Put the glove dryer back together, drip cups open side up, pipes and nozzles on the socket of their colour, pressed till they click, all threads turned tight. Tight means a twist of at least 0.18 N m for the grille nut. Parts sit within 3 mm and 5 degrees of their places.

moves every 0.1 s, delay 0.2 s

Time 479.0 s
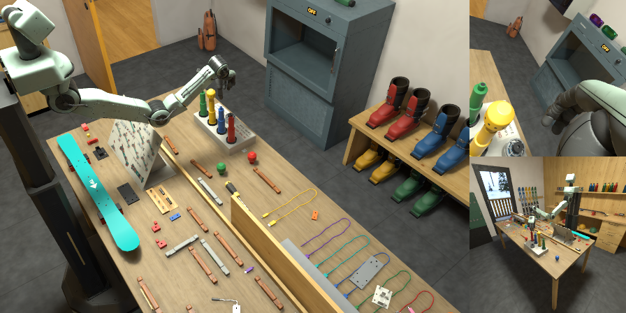C545 R487796651499600501535500594064t519515648i531598650m508597650r487548579e412777586

R534522467499511499500
R533523467499511499500
R531525467500512499500
R530527466500514499500
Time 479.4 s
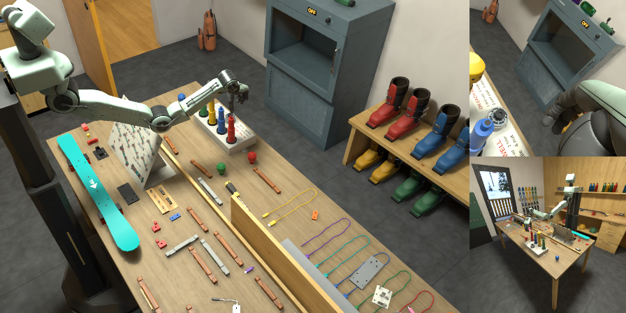C545 R502806635500600500550500587064t519515648i531598650m508597650r487548579e415777578

R525530466500517499500
R521533466500519499500
R515538467500521499500
R510541469500522499500
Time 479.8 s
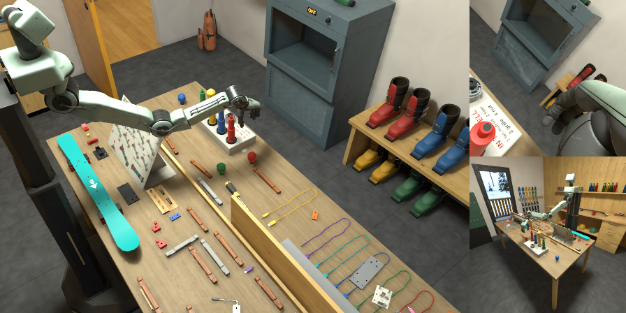C545 R514818620500600500569500572064t519515648i531598650m508597650r487548579e416779571

R506543474499519499500
R504543480499515499500
R502537490500509499500
R500528497500504499500
